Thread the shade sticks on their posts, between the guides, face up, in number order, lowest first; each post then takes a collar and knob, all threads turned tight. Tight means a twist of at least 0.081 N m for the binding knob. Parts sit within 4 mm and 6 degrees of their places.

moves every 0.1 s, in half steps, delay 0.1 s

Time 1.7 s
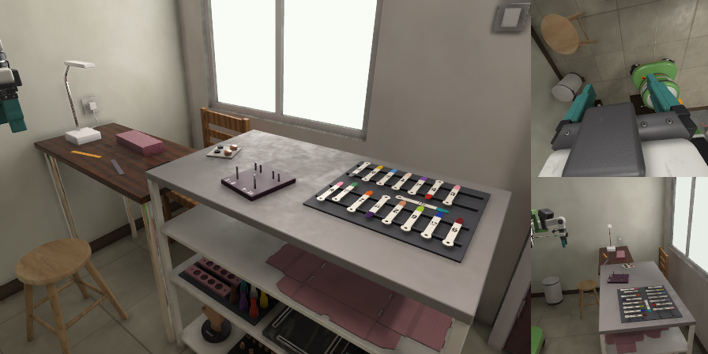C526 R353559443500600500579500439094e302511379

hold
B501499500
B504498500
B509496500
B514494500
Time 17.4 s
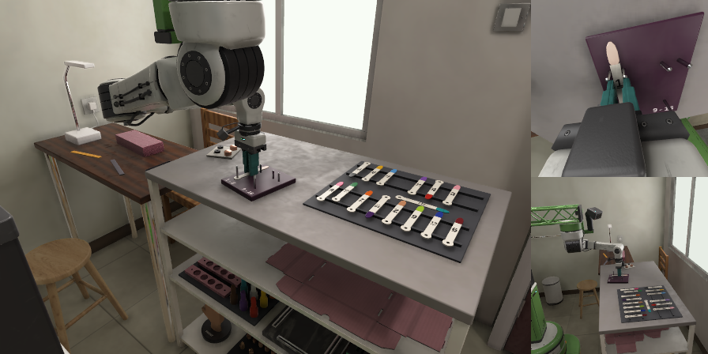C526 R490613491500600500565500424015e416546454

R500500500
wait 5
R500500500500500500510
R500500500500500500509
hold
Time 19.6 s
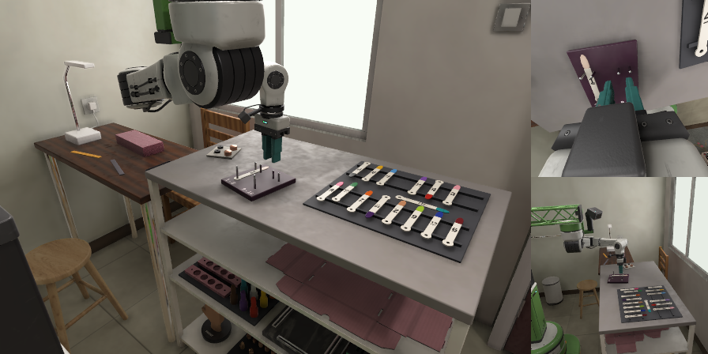C526 R508597479500600500568500426024e427542466

R592500441500494500500
R592498443500494500500
R592498441
R592500441500496498500e611514534
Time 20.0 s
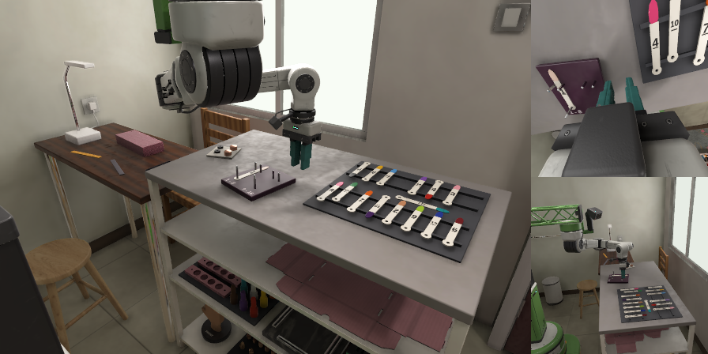C526 R528597467500600500571501429024e447545477

R592500441498494498500e612512528
R592500441498494500500e616512522
R592500441500496500500e619512514
R592500441500496498500e619510504
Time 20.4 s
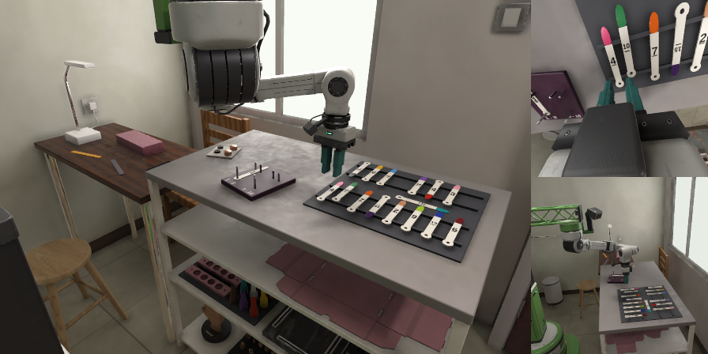C526 R547597454499600500573500432024e471548483

R592500441500494498500e616508496
R592500443e615508488
R590508443500496500500e611506482
R584518446500494500500e599510477
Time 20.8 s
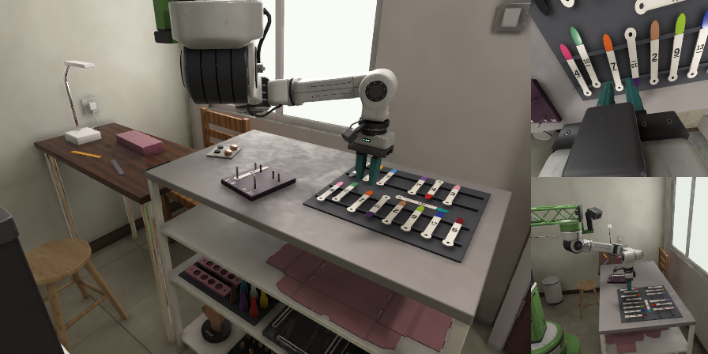C526 R567598442500600500576500435024e496550482

R563534459e570516475
R540544473500498498500e539522479
R519542487
R508530495
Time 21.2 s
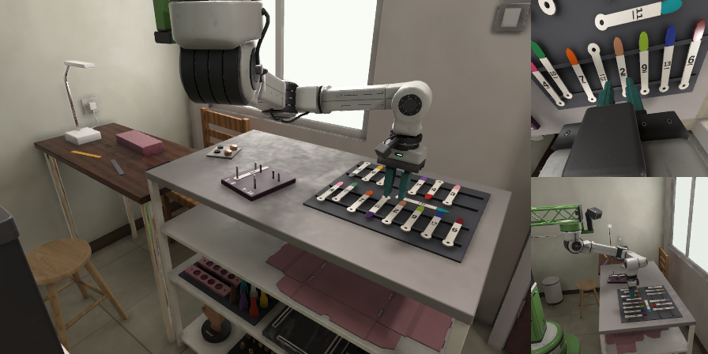C526 R581604433499600500578501437024e512553477

R502518500
R500510502
R500504502
R500502500
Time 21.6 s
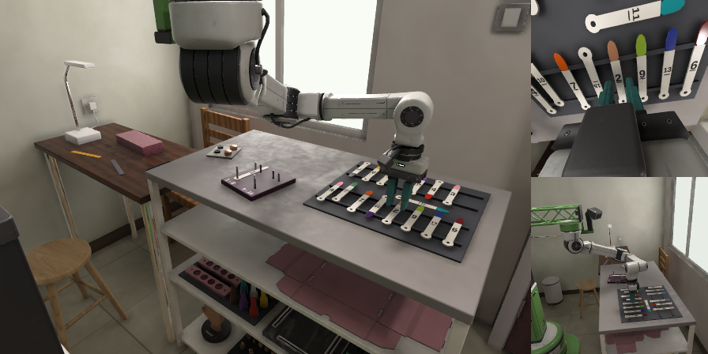C526 R582609432500600500578500437024e512556476

hold
hold
hold
R498510500
R496522498
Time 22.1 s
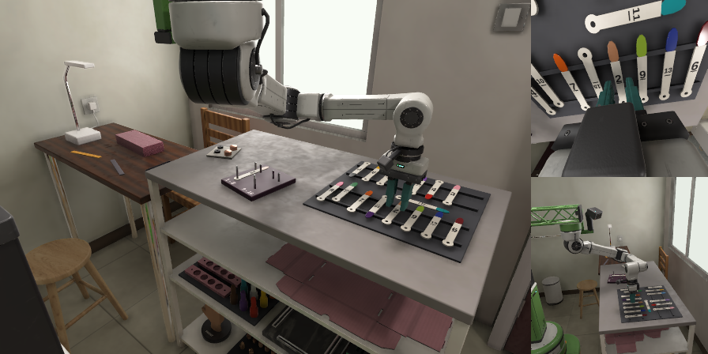C526 R582609432500600500578500437024e512556476

R496524498
R498516498
R500508500
hold
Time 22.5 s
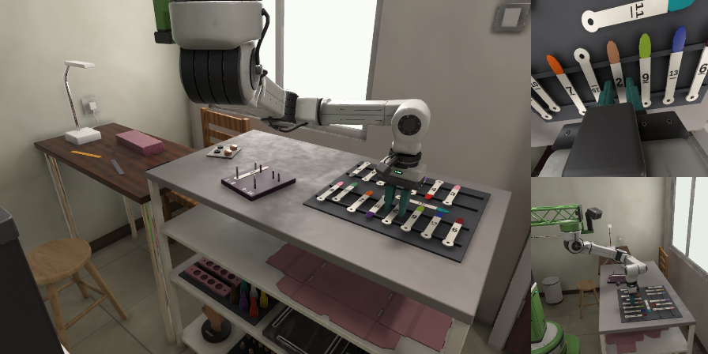C526 R581614432500600500578500437024e511558476

hold
R500498500500500500487
hold
hold
hold
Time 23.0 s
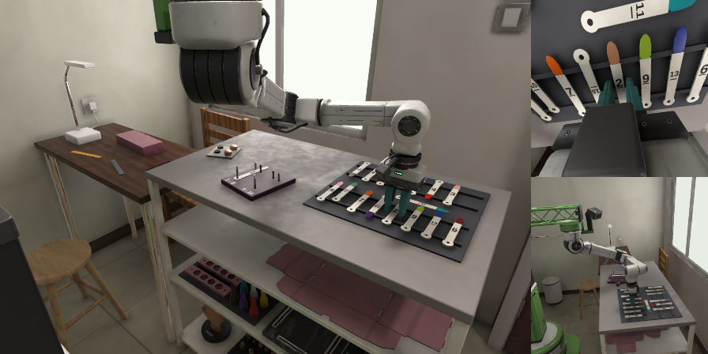C526 R581614432500600500578500437022e511558475

hold
hold
R500498500500500500494
R500484498500500500504
R498468500
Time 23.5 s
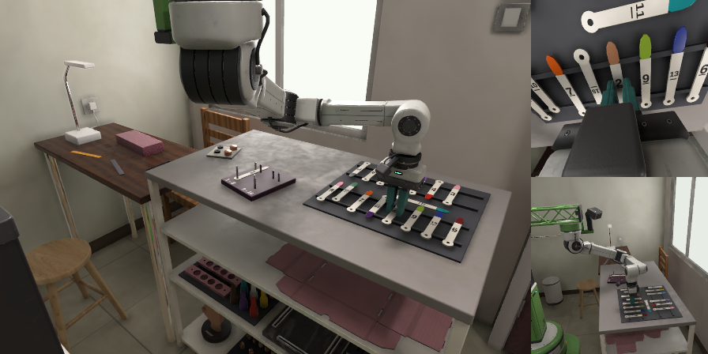C526 R581613432500600500578500437015e511558475

R488446507e497470514
R475434516500502500500e481462521
R448438532500504500500e450470526
R425454547500504500500e418478528
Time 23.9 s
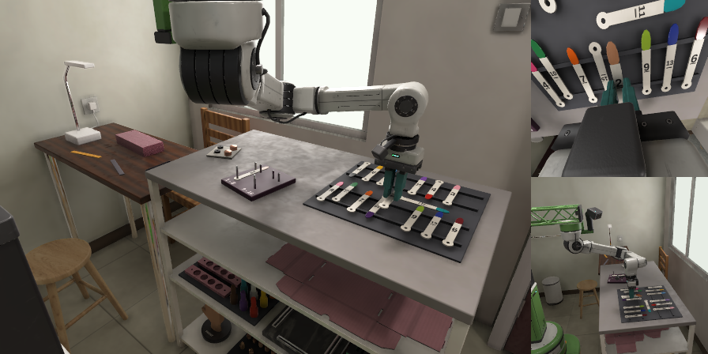C526 R578602434500600500577500436015e510553478

R410474559500504500500e392466532
R404490559500506502500e386458526
R402498561500506502500e379466515
R404500561e376482501
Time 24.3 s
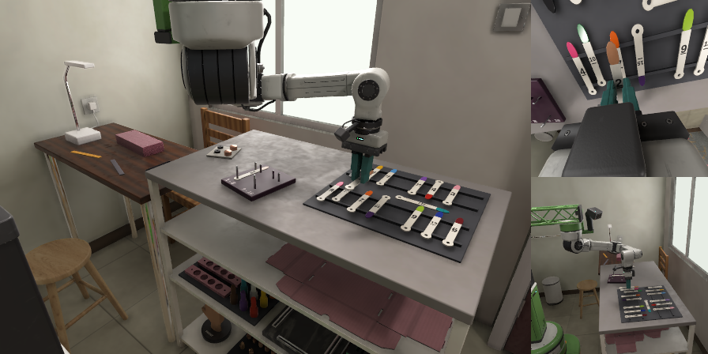C526 R559597446500600500574500433015e489546484

R404500561500504500500e373488489
R404500561500506502500e378488481
R402500561500506502500e380484472
R402500561500506500500e381484462
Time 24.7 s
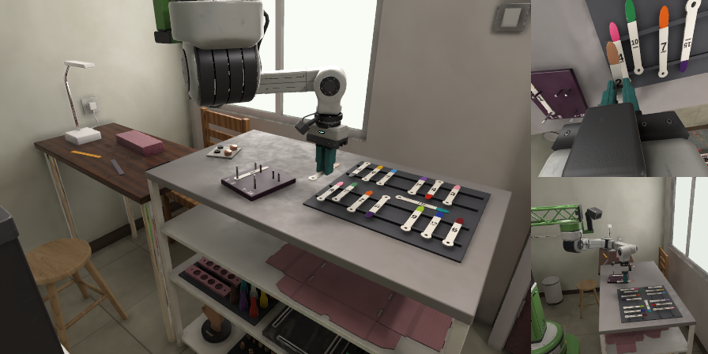C526 R538597460500600500572500431015e462543483

R402498561500506500500e387480456
R404500561500504502500e394482451
R404500561500504502500e406480449
R404500561500506500500e414482444
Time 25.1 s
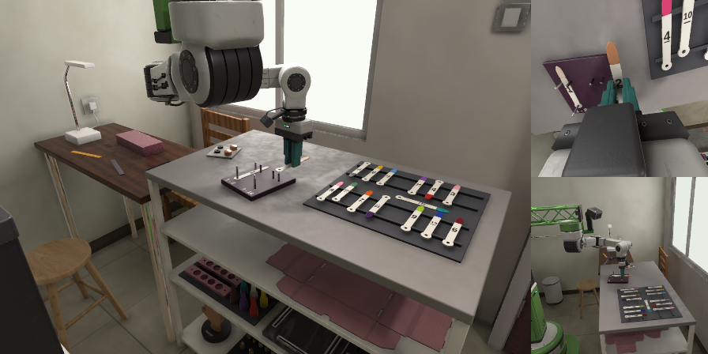C526 R518597473500600500569500428015e438539474

R404498561500506500500e422482443
R406500559e432482445
R419504552502504502500e451498453
R437508541e465510462
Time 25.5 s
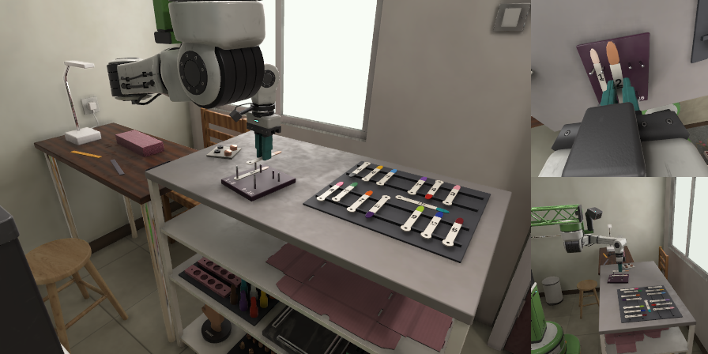C526 R498598486500600500567500426015e421535462

R460512525500504500500e480512475
R475514514500502500500
R490512507
R498508502
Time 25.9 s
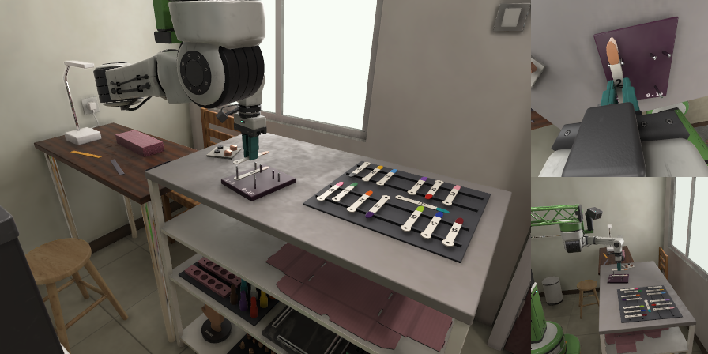C526 R490600491500600500565500424015e415537456

R502504500
hold
hold
R500502500
R500504500
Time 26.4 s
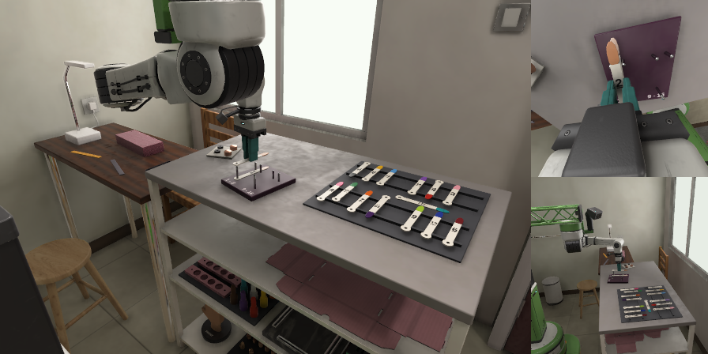C526 R490601491500600500565500424015e415538456

R500506500
R500508500
R500510498
R500512498
